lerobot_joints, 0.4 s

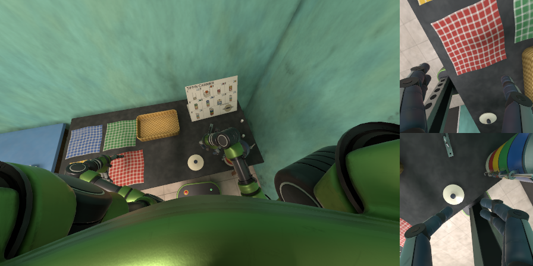R joints -18 -21 134 26 -83 141, 334 -87 270, 0 -1 -100, -48 -88 1, 50, tips 0 -34 145, 12 34 147, -12 33 146. L joints 61 -10 114 40 -95 105, 298 472 204, 0 0 -100, 94 -35 0, 126, tips 0 75 145, 12 -74 147, -12 -74 147. Torso joints 818. Base. Camera 93 -6 1002, 43 -5 -90, -11 -99 0
{"right_j1.pos": -18.4, "right_j2.pos": -20.8, "right_j3.pos": 133.8, "right_j4.pos": 25.7, "right_j5.pos": -82.7, "right_j6.pos": 140.8, "right_grip.pos": 40, "right_thumb_x.pos": 0.0, "right_thumb_y.pos": -33.7, "right_thumb_z.pos": 145.3, "right_index_x.pos": 11.5, "right_index_y.pos": 34.1, "right_index_z.pos": 146.7, "right_middle_x.pos": -11.5, "right_middle_y.pos": 32.9, "right_middle_z.pos": 146.5, "left_j1.pos": 61.3, "left_j2.pos": -10.0, "left_j3.pos": 113.6, "left_j4.pos": 39.7, "left_j5.pos": -95.0, "left_j6.pos": 105.2, "left_grip.pos": 100, "left_thumb_x.pos": 0.0, "left_thumb_y.pos": 75.2, "left_thumb_z.pos": 145.4, "left_index_x.pos": 11.5, "left_index_y.pos": -74.1, "left_index_z.pos": 146.5, "left_middle_x.pos": -11.5, "left_middle_y.pos": -74.1, "left_middle_z.pos": 146.5, "t1.pos": 817.8, "forward.pos": 0.0, "left.pos": 0.0, "turn_left.pos": 0.0}

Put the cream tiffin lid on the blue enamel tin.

{"right_j1.pos": -31.1, "right_j2.pos": -18.7, "right_j3.pos": 119.1, "right_j4.pos": 25.0, "right_j5.pos": -68.4, "right_j6.pos": 139.7, "right_grip.pos": 41, "right_thumb_x.pos": 0.0, "right_thumb_y.pos": -35.3, "right_thumb_z.pos": 145.4, "right_index_x.pos": 11.5, "right_index_y.pos": 33.4, "right_index_z.pos": 146.4, "right_middle_x.pos": -11.5, "right_middle_y.pos": 33.7, "right_middle_z.pos": 146.3, "left_j1.pos": 61.3, "left_j2.pos": -10.1, "left_j3.pos": 113.6, "left_j4.pos": 39.8, "left_j5.pos": -95.0, "left_j6.pos": 105.2, "left_grip.pos": 100, "left_thumb_x.pos": 0.0, "left_thumb_y.pos": 75.2, "left_thumb_z.pos": 145.4, "left_index_x.pos": 11.5, "left_index_y.pos": -74.1, "left_index_z.pos": 146.5, "left_middle_x.pos": -11.5, "left_middle_y.pos": -74.1, "left_middle_z.pos": 146.5, "t1.pos": 817.8, "forward.pos": 0.0, "left.pos": 0.1, "turn_left.pos": 0.0}
